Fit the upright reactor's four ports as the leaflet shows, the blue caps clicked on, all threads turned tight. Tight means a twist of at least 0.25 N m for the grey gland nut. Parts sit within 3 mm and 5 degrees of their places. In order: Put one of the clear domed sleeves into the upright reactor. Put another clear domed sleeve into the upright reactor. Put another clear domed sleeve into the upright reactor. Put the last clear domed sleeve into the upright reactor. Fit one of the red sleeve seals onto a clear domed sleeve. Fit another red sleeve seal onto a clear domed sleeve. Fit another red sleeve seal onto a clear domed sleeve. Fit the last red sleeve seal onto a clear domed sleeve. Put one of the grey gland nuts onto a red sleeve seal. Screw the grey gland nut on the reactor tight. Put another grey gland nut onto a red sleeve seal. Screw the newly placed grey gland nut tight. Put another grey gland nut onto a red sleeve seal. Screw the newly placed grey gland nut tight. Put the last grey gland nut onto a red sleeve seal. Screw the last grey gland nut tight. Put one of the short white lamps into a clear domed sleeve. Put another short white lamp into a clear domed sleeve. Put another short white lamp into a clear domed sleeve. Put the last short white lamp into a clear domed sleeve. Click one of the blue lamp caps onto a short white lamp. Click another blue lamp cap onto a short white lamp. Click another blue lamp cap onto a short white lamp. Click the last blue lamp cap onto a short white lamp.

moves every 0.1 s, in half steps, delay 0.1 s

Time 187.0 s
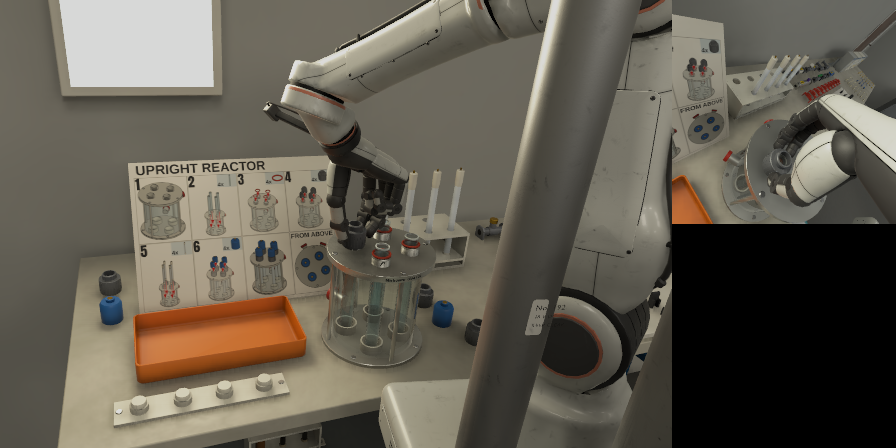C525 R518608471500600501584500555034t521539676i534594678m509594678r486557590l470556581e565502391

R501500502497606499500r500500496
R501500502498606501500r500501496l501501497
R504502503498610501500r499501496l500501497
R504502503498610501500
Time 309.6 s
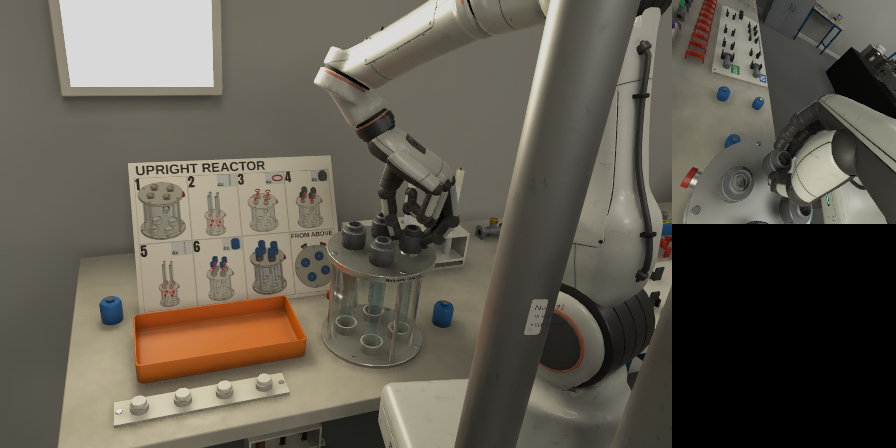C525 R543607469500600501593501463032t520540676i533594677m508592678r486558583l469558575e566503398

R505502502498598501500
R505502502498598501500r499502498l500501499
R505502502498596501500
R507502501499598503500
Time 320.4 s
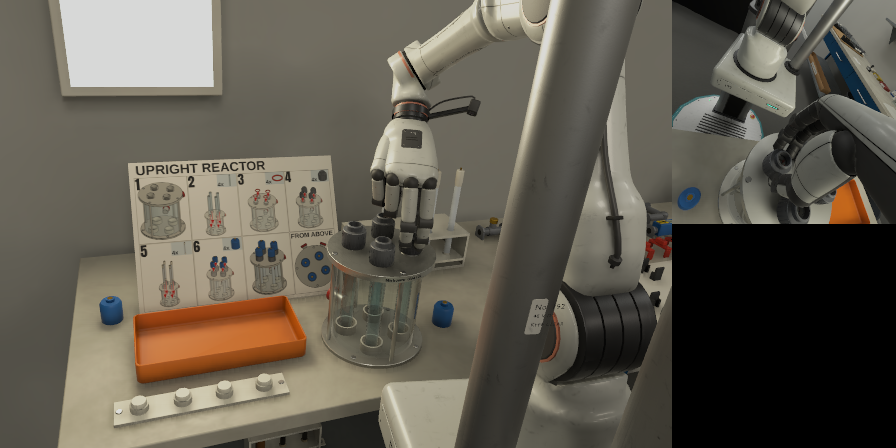C525 R543607469501600499481499402032t520540676i534593678m508592677r486561580l469559572e570506411

hold
R504502500501500502500t505523493i498488496m500490496
R504502500500502500500t502509498i499495499m500496499
R504500500502504499500t500499500i500501500m500501500
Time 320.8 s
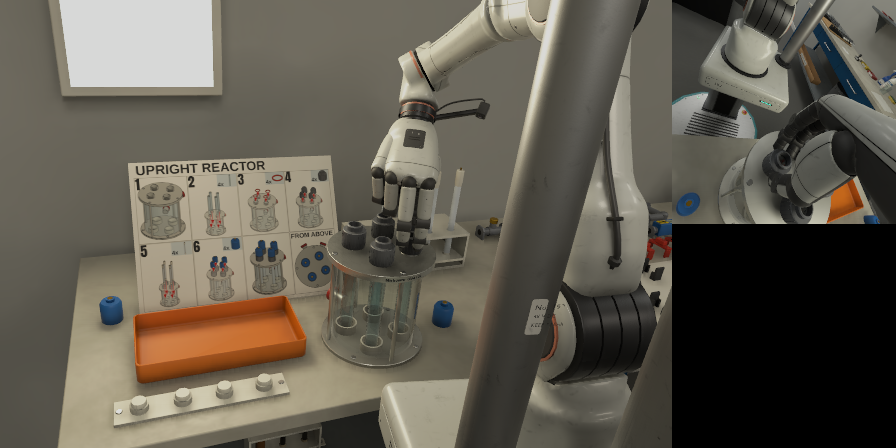C525 R543607469500600499479499402033t520539676i534594678m508592677r486561580l469559572e570506410

Rt500499500i500501500m500501500
R504502500501502502500t500499500i500502500m500502500
R504500500t500498500i500502500m500502500
R504488498500486500500t501496500i500505500m500505500r500499501l500499501
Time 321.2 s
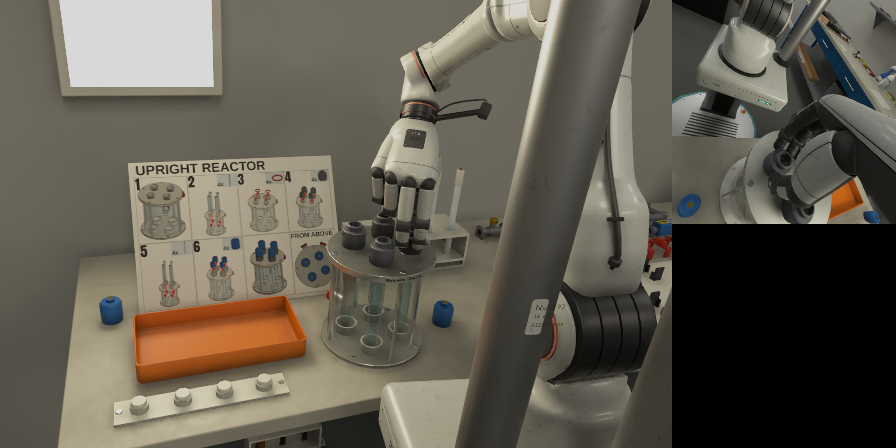C525 R543607469500600499477499403038t519537676i534596678m508595678r486561580l469559572e570506410

R503476496502466499500t501495500i500504500m500505500r500499502l500499504
R501482497502436499500t502497500m501504500r500497509l500498504
R499494498500408500500r500499507l501498508
R497500499499394498500m501500500r500499504l501499505
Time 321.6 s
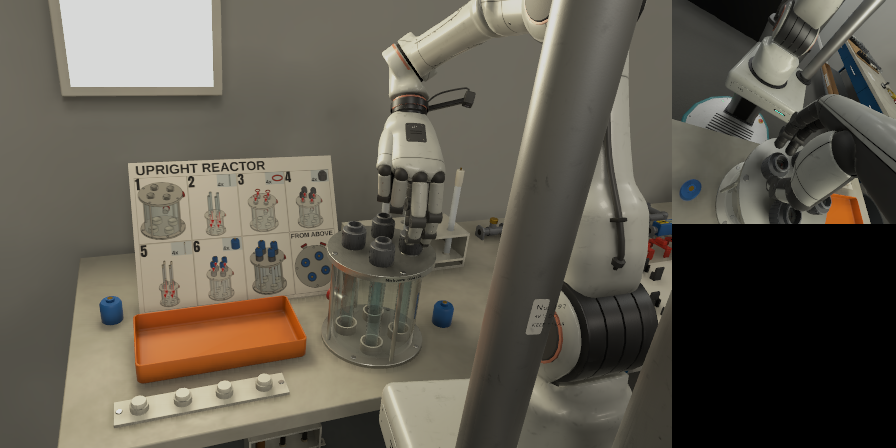C525 R544604469499600501513501401046t521533676i534600678m509600678r486558586l469557576e568506409

R499498498499394498500t500500501r500500503l501500504
R501498497499394498500r500500503l501500502
R501498497501396497500r500500503l500500502
R499498498501396497500r500500503l500500502
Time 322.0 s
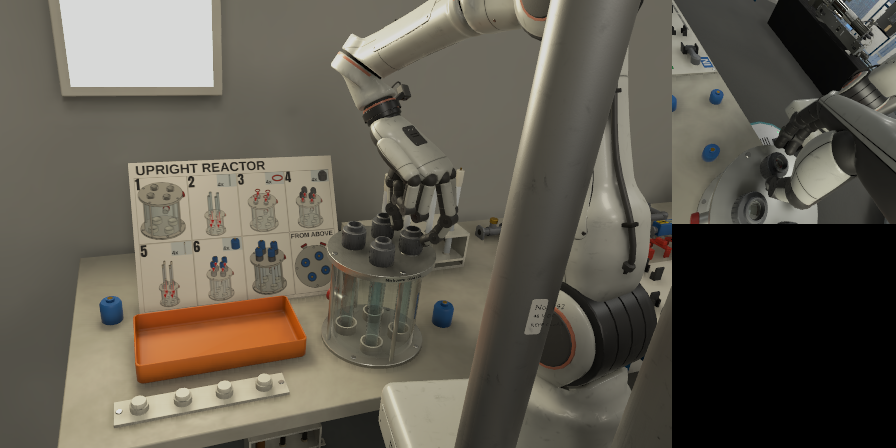C525 R544604469499600500586501450046t521533677i534600678m509600678r486558591l470556582e565503400

R499498498499394498500l500500502
R501498497500394500500r500499502
R501496497502394499500l501499501
R501496497502394499500r500499501
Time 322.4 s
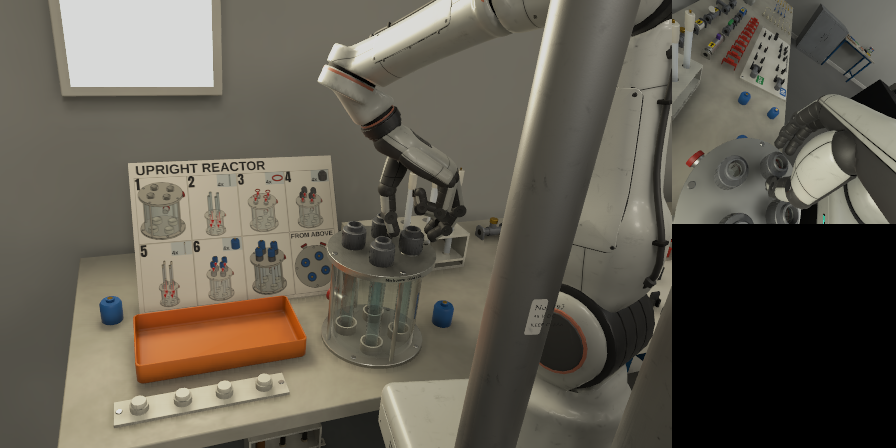C525 R543604469499600499598501518046t521533677i534600678m509600678r486557593l469556584e572501388

R503498496502396499500
R503498496501396502500
R503498496501402502500
R502508499503422501500
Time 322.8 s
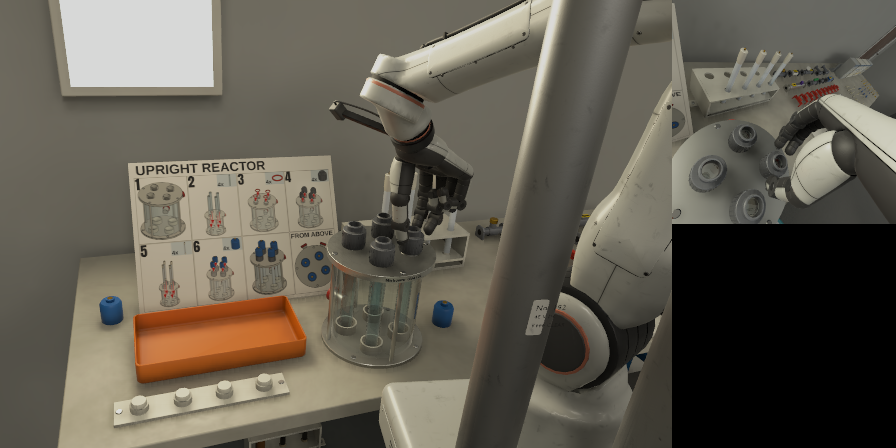C525 R544604468501600498548501587046t521533677i534600678m509600678r486557594l470555585e592503362

R502520499504450503500t500504500i500498500m500498500
R500518500504478503500t500506500i500495500m500495500
R502506499t500506500i500495500
R502498499501502502500t500506500i500495500m500495500
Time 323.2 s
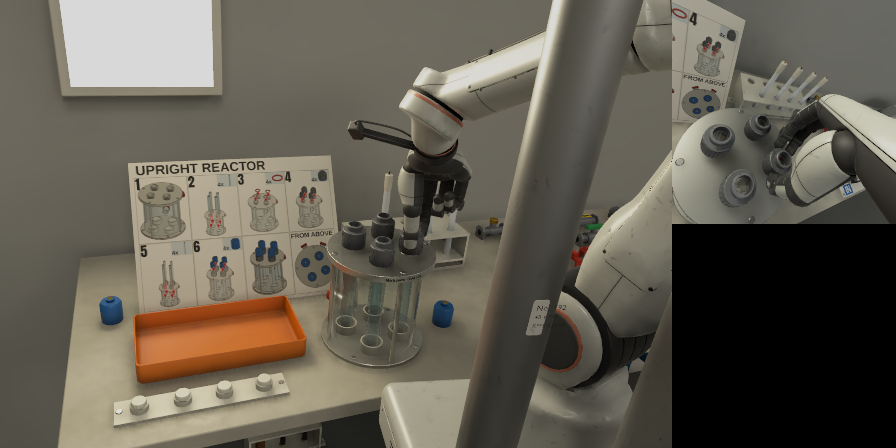C525 R544607468500600500527500596038t521537677i534596678m509596678r486557594l470555585e594505356

R502498499500504500500t500500499i500499500m500495500
R500500500500510500500t500502499i499498499m499500500
R500500500500518500500t501513497i499493498m499496498r500501498l500500498
R500500500500548500500t503525494i498488497m499491496r500500496l501500496
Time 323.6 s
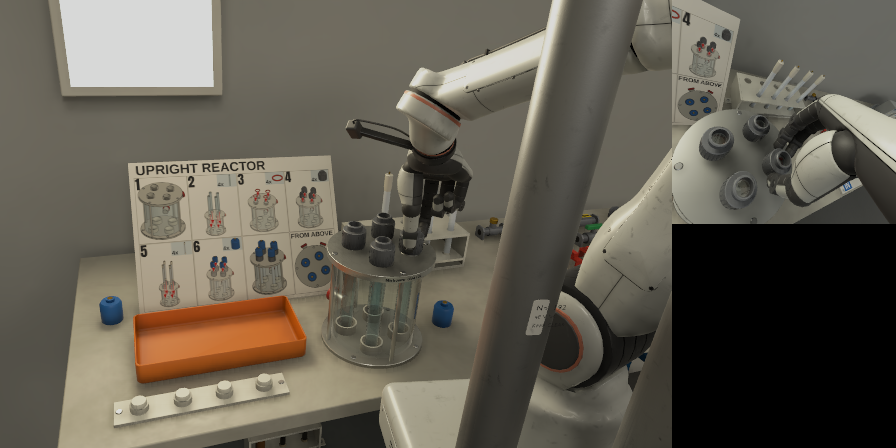C525 R544607468500600500535500594035t520539677i534596678m509595678r486557593l470555584e594504358

R501500502500580500500t504533490i498484496m500486495r500500496
R499500503500594500500t504531490r500500496l501501496
R501500502497596499500t504531490i498484496m500487495r500500496l501501496
R502500504497598499500r500500496
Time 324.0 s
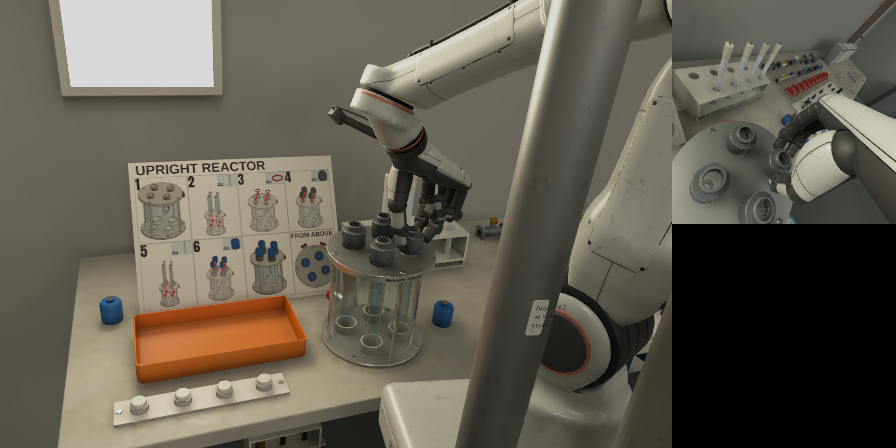C525 R543607468499600501586500552033t520540677i534594678m509593677r486557588l470556579e581500376

R502500504497596499500r500501496l500501497
R502500504497596499500r499501496l500501497
R502502504497596499500
R504502503498598501500r499501497l500501497
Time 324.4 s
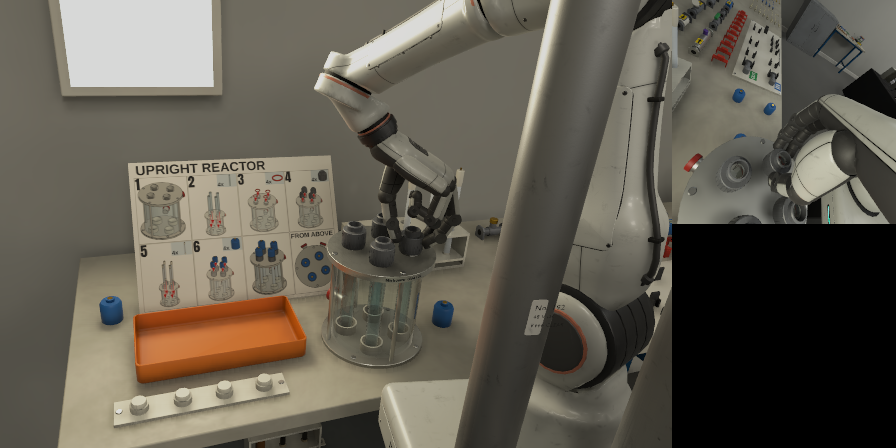C525 R543607468500600501598500480032t520540677i534594678m509593677r486558583l470557575e567502394

R505502502498598501500
R505502502498596501500
R505502502498596501500t506532490r500502498l500501499
R507502501499598503500
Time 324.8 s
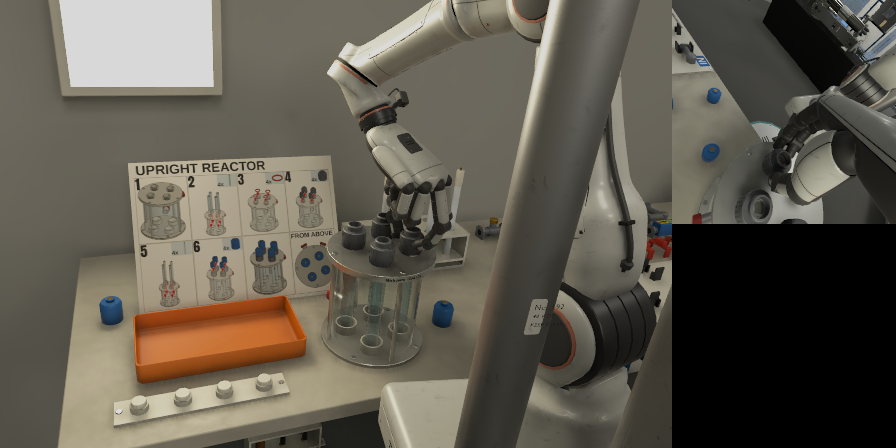C525 R543607469501600500566500425032t520540677i534594678m509593677r486558581l469558573e564505405

R507502501499598503500
R507502501499598503500r500502499
R507502501501594502500
R506500499501560502500
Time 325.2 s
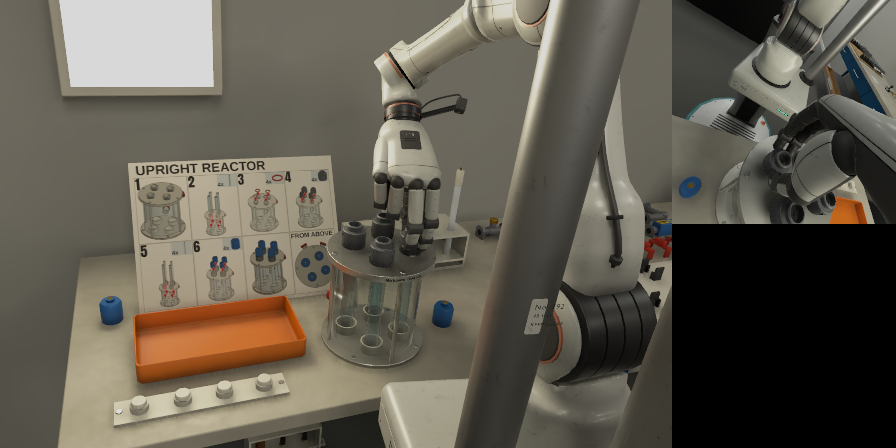C525 R543607469501600499498500400032t520540677i534594678m509593677r486561579l469559572e567507411

R506500499502522504500
hold
R506500499501500502500
hold
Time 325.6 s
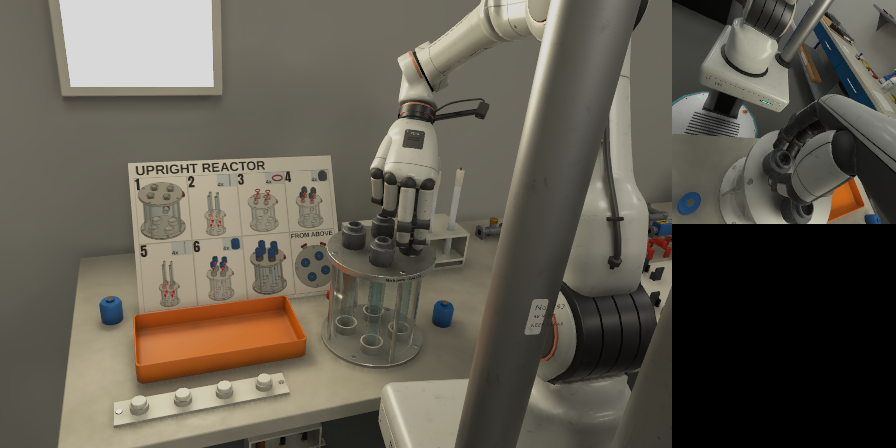C525 R543607469500600500479500402032t520540677i534594678m509593677r486561579l469559572e570506410

Rt506526492i498487496m499489496
Rt502510498i499495499m500496499
R506500499500502500500t500499500i500501500m500501500
Rt500499500i500501500
R504502500501504502500t500499500i500502500m500502500
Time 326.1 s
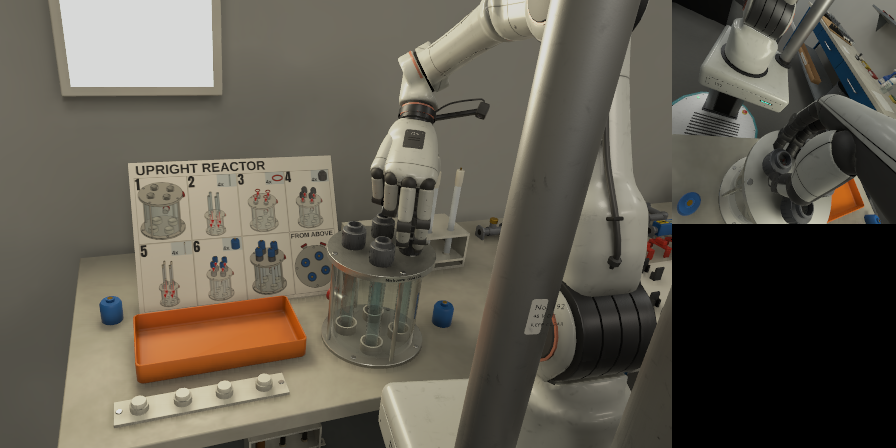C525 R543607469500600499478499402036t519538677i534596678m509595678r486561579l469559572e570506410

Rt501498500i500502500m500502500
R504498498t501494500i500505500m500505500r500499501l500499501
R503488496500488500500t502494500m500506500r500498506l501498505
R503476496500468500500t501497500i499502500m500504500r500498505l500498504
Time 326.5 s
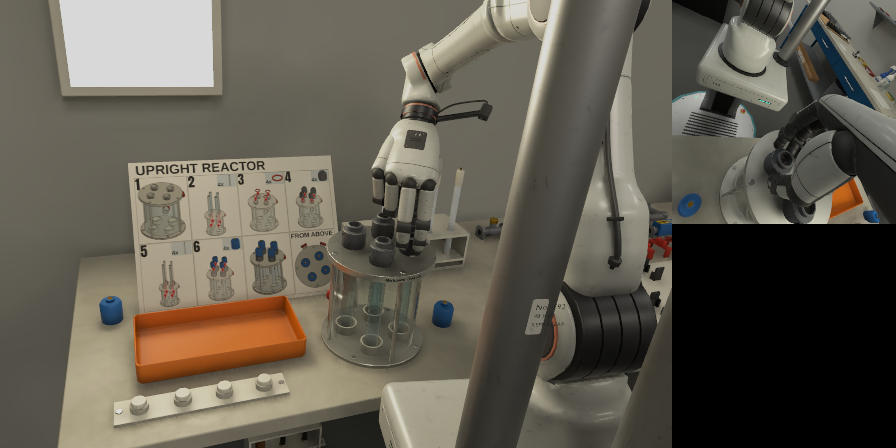C525 R544607469500600499478499402044t520534677i534600678m509599678r486560580l469559573e570506410

R501480497502438499500t501500500m501500500r500498508l501498508
R499492498502410499500m500498500r500500505l500499505
R497500499499396498500r499500505l501500504
R499500498499394498500r500500503l501500502
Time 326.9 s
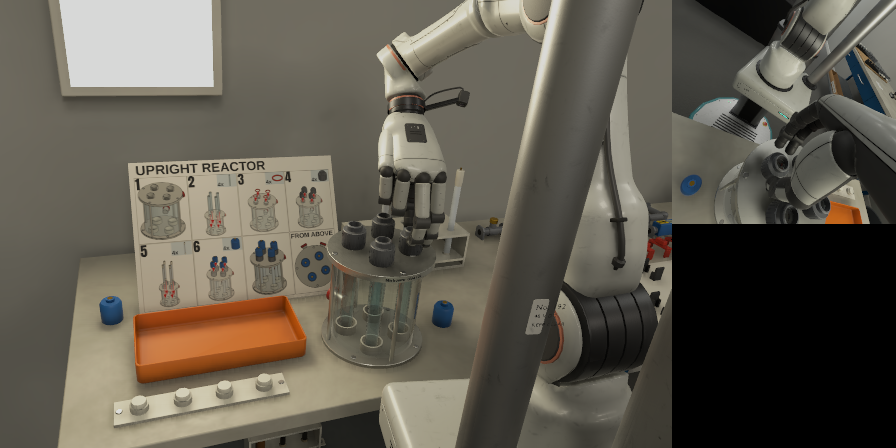C525 R544604469499600501521501402046t521533677i534600678m509601678r486558588l469556581e567506409

R499498498499394498500r500500503l501500502
R501498497501394497500r500500502l500500502
R501498497501394497500r500499502l500500502
R501498497501392497500
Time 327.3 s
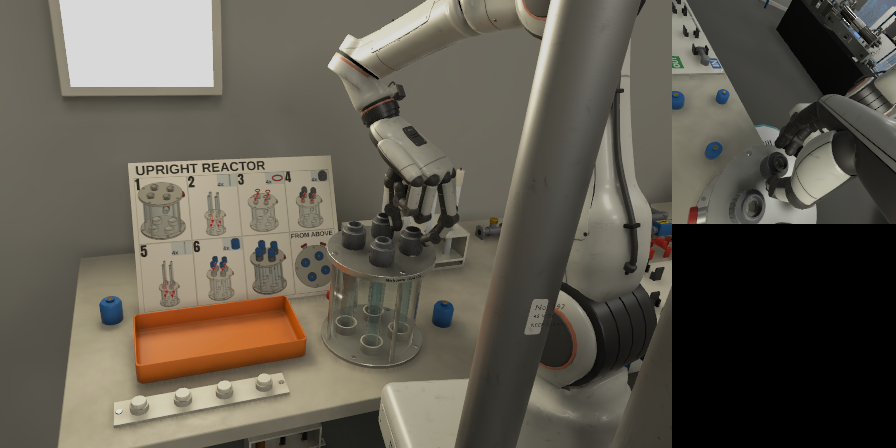C525 R544604469499600500590501456046t521533677i533600678m509600678r486559592l469556584e566503397

R501498497501394497500r500499501l501499501
R501498497500396500500
R501496497500394500500
R501496497502392499500
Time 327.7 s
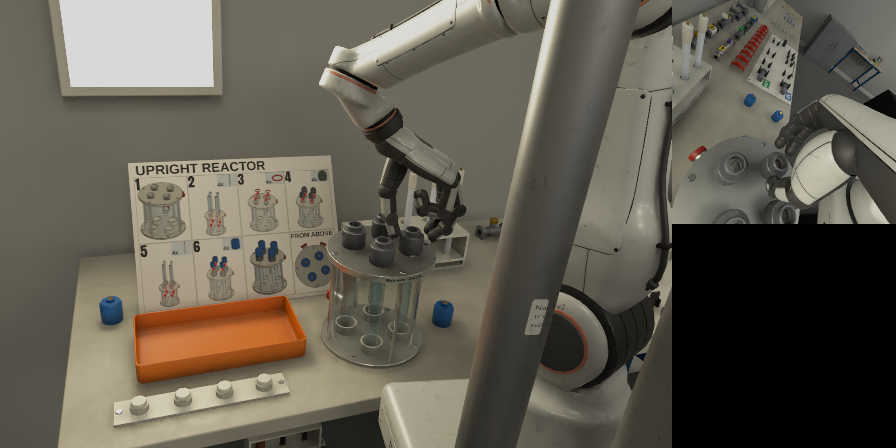C525 R544605469500600499594501535046t521533677i533600678m509600678r486557593l470555585e579500378

R501498497503396501500
R503500496501400502500
R503508496503422501500
R502518499504448503500t501502500i500498500m500499500
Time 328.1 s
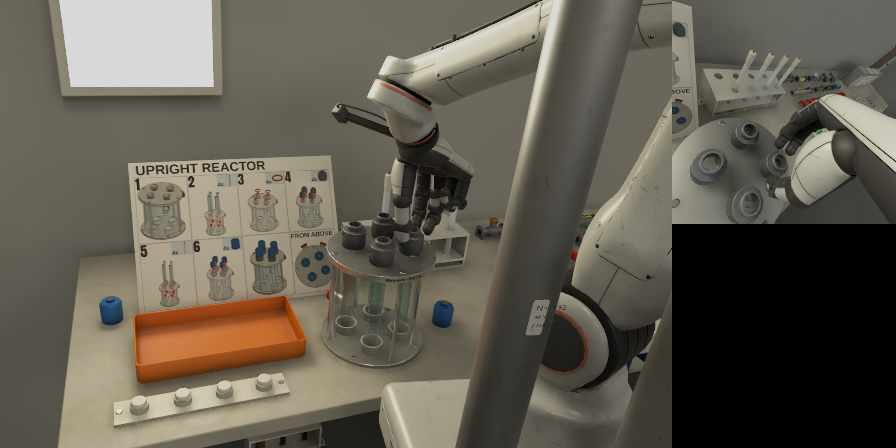C525 R544605468500600498550501587046t521533677i533600678m509600678r486557593l470555585e591503363

R500516500503474501500t501505500i500494500m500495500
Rt500505500
R500500500501502502500t500505500i500494500m500495500
R502500499501504502500t500499500i500499500m500495500
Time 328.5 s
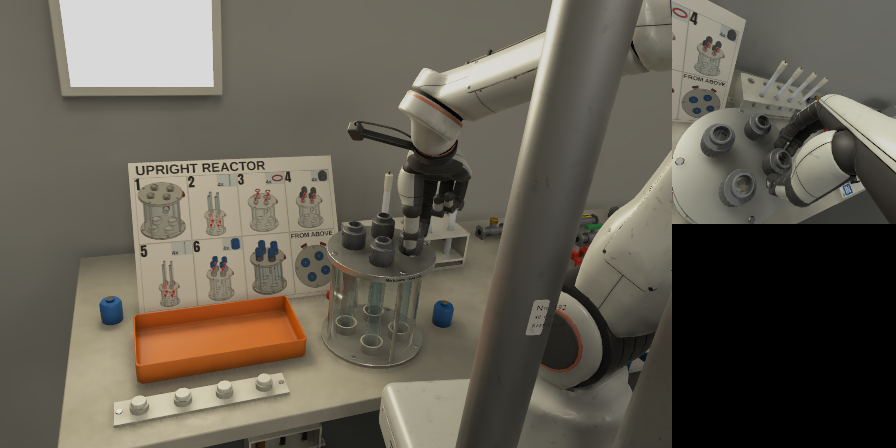C525 R544607468501600500527500596038t521537677i534596678m509596678r486557593l470555585e594505357

R502500499500508500500t500503499i500497499m500499499
R500500500500516500500t501516496i499492498m500494498r500500497l500501497
R500500500500544500500t502523494i498488497m500491496r500500496l501500496
R500500500500578500500t503525493i498487496m500489496r500500496l501501496
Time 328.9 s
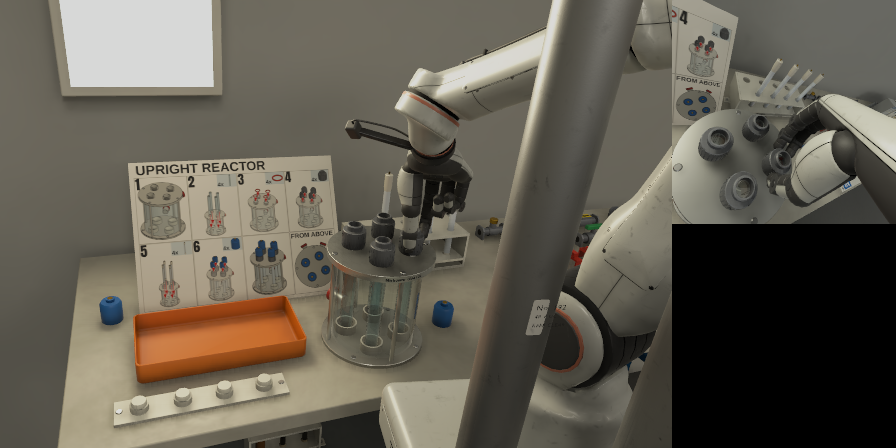C525 R544607468500600500538500592034t520539676i534594678m509594677r486557592l470556583e592503361

R499500503500594500500t504527492i498486496m500489496r500500496l501501496
R499500503497598499500t504529491i498484495m499488495r500500496l501501496
R501500502497596499500t505530491r500501496
R502500504497596499500r500501496l500501497
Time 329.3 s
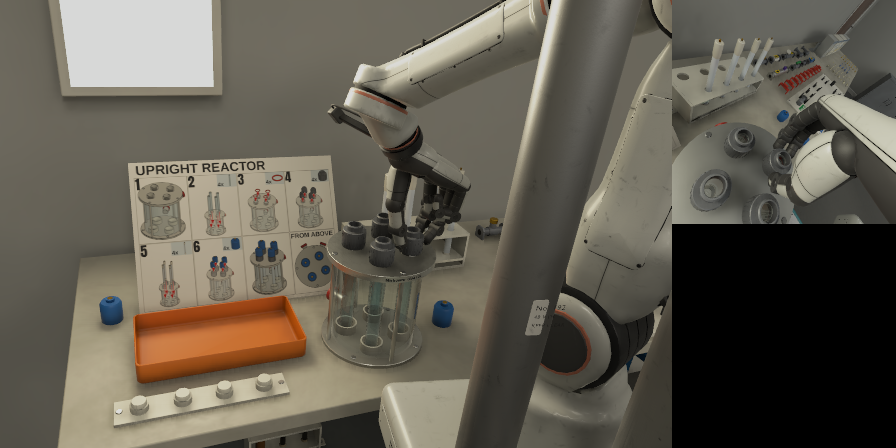C525 R543608468499600501589500545033t520539676i534594678m508593677r486557586l470557578e577500381

R502500504497598499500i497485496r500501496l500501497
R502500504497598499500
R504500503498596501500t506530491r499501497l500501497
R505500502498598501500
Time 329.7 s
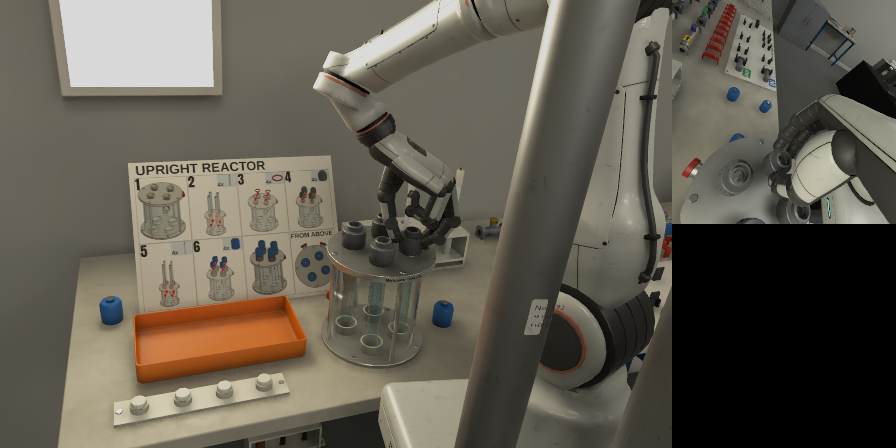C525 R543608469500600501596500473032t519539676i534594678m508593677r486558582l470558575e565503398

R505500502498600501500
R505502502498598501500t507530490r500502499l500501499
R505502502499598503500
R507500501499596503500
